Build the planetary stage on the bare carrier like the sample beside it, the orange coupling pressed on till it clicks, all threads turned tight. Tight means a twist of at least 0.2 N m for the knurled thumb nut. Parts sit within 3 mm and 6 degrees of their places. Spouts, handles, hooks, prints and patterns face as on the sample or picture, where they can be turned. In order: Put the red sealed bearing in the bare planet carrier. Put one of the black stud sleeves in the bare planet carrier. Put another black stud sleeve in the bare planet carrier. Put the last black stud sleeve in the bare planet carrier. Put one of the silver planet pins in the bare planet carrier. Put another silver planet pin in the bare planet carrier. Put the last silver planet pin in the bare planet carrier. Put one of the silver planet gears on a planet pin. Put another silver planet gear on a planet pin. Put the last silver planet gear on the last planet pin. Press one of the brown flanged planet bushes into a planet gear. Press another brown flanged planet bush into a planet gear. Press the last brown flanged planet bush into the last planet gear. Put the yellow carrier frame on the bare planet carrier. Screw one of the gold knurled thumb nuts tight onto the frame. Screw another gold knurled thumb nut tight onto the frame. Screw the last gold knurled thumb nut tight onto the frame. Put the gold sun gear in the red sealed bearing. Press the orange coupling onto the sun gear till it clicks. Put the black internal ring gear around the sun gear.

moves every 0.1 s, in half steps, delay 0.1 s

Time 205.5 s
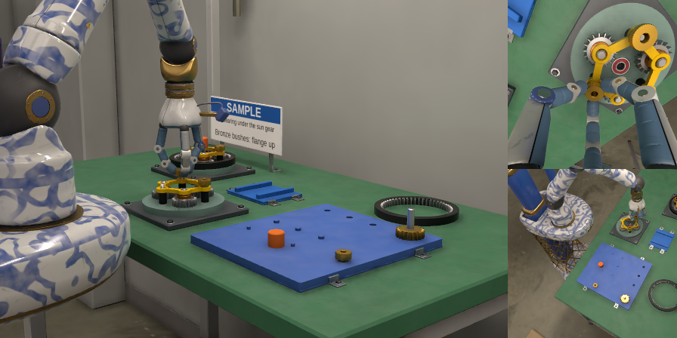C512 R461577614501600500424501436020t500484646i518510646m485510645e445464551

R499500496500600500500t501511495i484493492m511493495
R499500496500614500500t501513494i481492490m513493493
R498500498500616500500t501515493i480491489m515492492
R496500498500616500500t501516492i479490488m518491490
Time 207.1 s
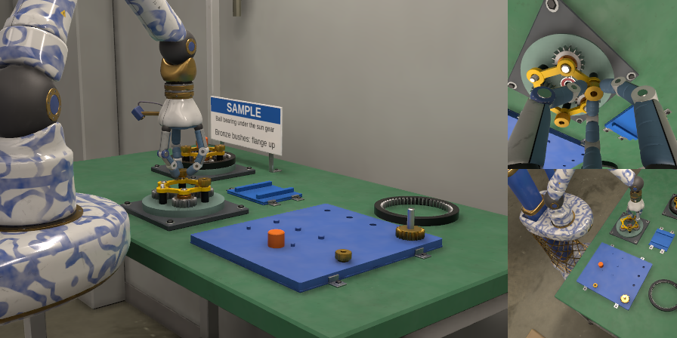C512 R461577613501600500574499567020t500484647i517510646m485509646e424464561

R501500504502616500500
R503500504502618498500
R504500502500618498500
R504502502500616500500
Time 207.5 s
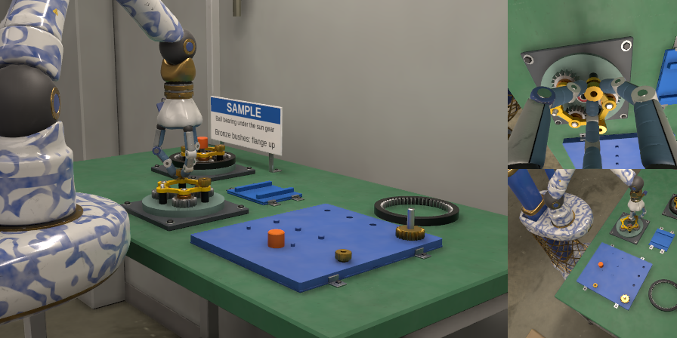C512 R460577613501600500599499490020t500484647i517510646m484509646e418465564

R504502502502616500500
R504500501502618498500e463520520
R504500501500618498500
R506502501500616500500
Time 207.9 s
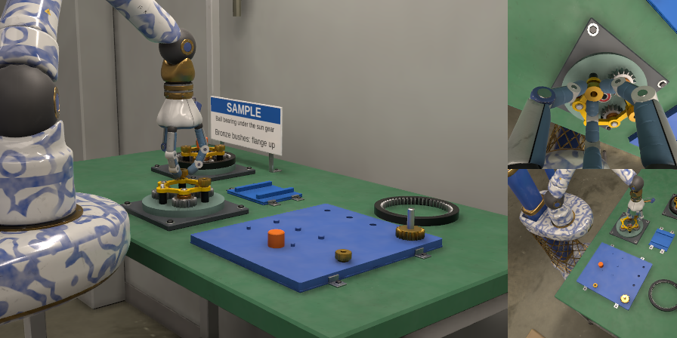C512 R460577613501600500559500420020t500484647i517510646m485509646e411468567

R504500499502608500500
R504500499500570498500
R504502499500528498500
R504500499500506500500
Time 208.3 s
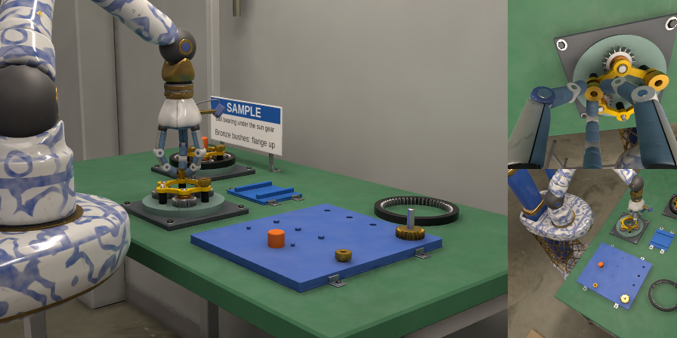C512 R461577613501600500493501400020t500484647i517510646m484509646e406472570

hold
hold
R502502496500494498500t501512494i485491492m514493493
R502502496500486498500t500504498i495497498m505498498
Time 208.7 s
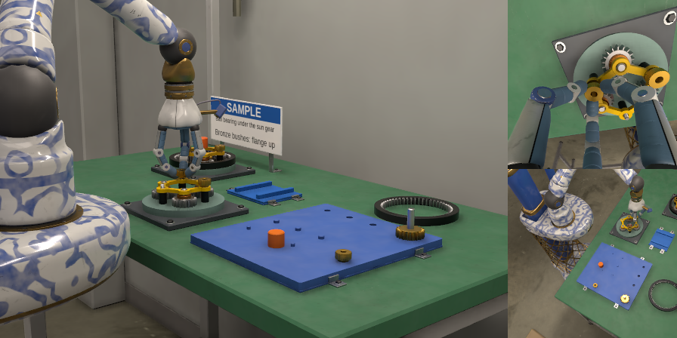C512 R461577613501600501490501400020t500484646i517510646m484509646e406472571

R503500494498470500500t500499500i501500500m500501500
R503502494498452500500t500499500i501501500m499501500
R503502494498422500500t500499500i502501500m499502500
R500500496498398500500t500499499i502502500m499502500
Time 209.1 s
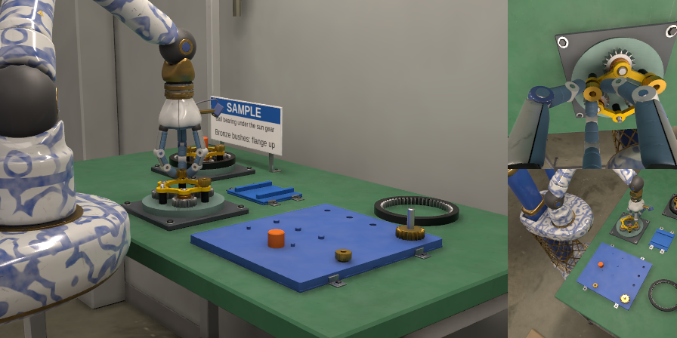C512 R461578613501600500516500401024t500481647i518510646m482509646e408470569

R500500498498384500500t500499499i503502500m498502500
R500500500500382500500i501500500m499501500e528486485
R500500500500384500500t500500499i499499500
R500498498498384500500
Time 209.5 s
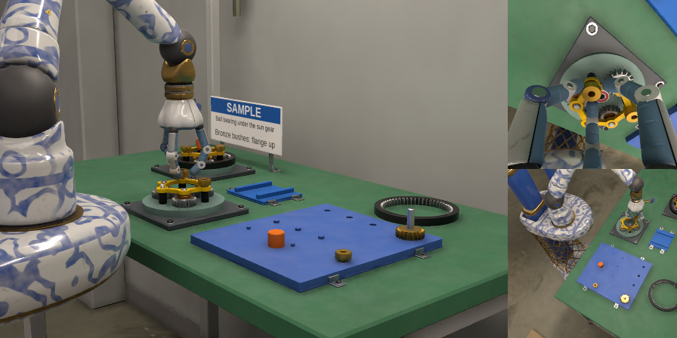C512 R461578613501600500577499436029t500478647i520512646m481511646e413467566

R502498498498384500500
R500498500500384500500t500498500
R500500500500384500500
R500500500500384500500
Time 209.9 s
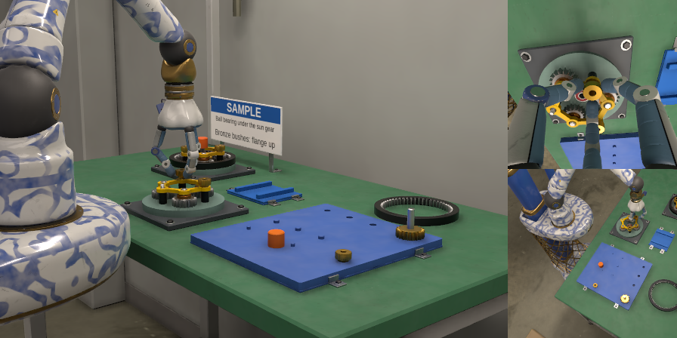C512 R461578613501600500599499513028t500478646i519511646m481511646e420465563

R500500500498384500500
R500498500498384500500
R500498500498384500500i501500500
R500500500500384500500
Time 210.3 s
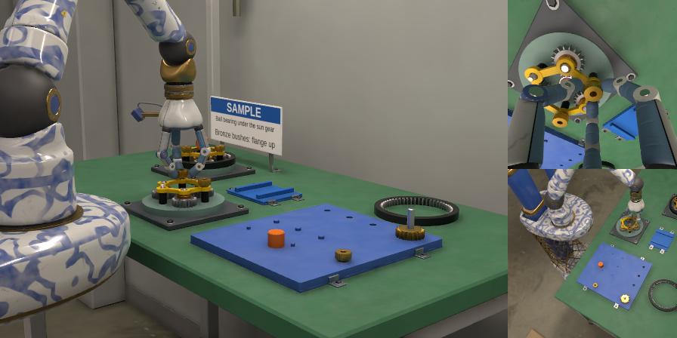C512 R461578613502600500548499588029t500477646i519511646m481511646e428463559

R500500500500384500500e524498489
R500500498498384500500
R498500500498384500500m499500500
R500500500498384500500
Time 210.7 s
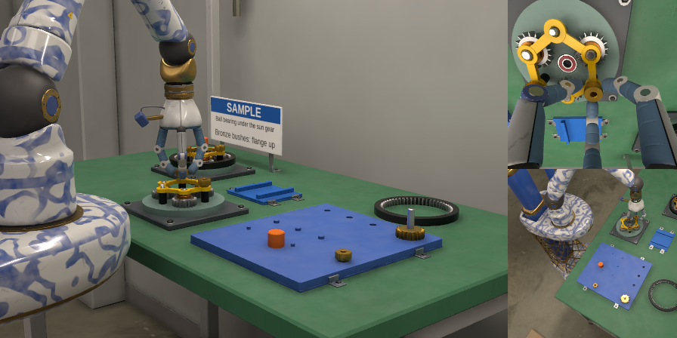C512 R461578613502600500477500597030t500477646i520511646m481511646e431463557

R500498500500384500500m499501500
R500498500500384500500i501501500
R500500498498384500500
R500500498498384500500
